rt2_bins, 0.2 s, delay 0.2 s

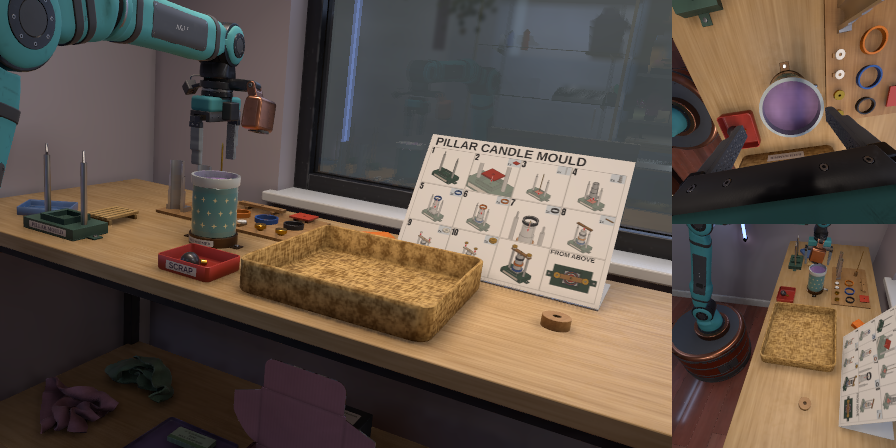R 785 110 189, 0 0 -100, 100 3 0, 110. Camera -238 -645 377, 88 40 -24, 43 -90 9

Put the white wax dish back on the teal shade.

0 127 127 130 128 128 128 0
